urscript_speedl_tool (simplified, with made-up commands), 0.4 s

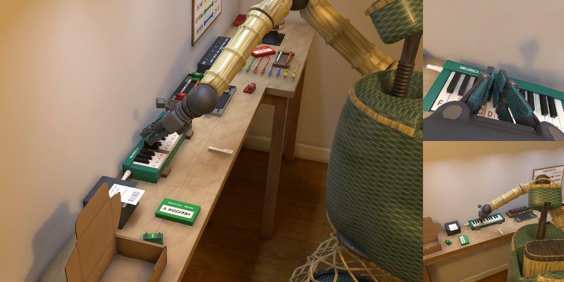R -167 882 1388, -70 68 21, 28 0 96, 10. Camera 973, 2 54 84, 100 -3 0

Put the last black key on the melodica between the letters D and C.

speedl(in_tool([-0.012, 0.002, 0.011, 0.00, 0.00, 0.00]), a=5)
rq_move(239)
